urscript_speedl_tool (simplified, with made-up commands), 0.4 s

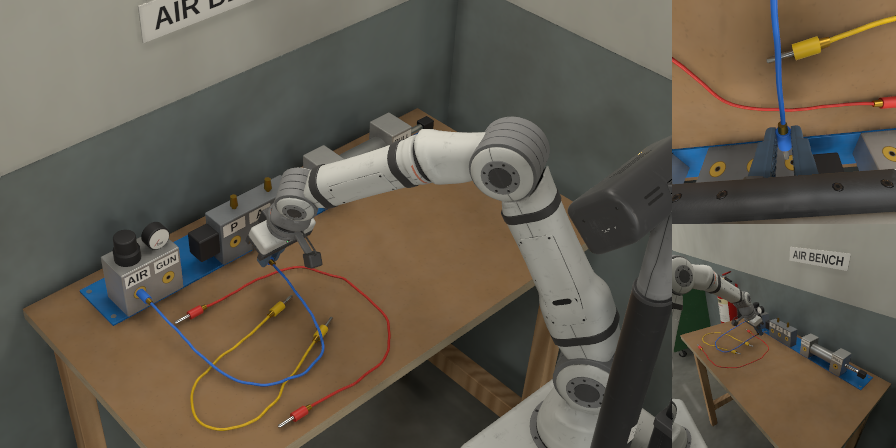R -113 1241 1383, -27 90 33, -77 0 -64, 14. Base. Camera 1314, 0 64 77, 100 -1 0

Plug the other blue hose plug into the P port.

speedl(in_tool([-0.033, 0.014, 0.051, -0.02, 0.00, -0.05]), a=5)
rq_move(255)
set_base([0.000, 0.000, 0.000])
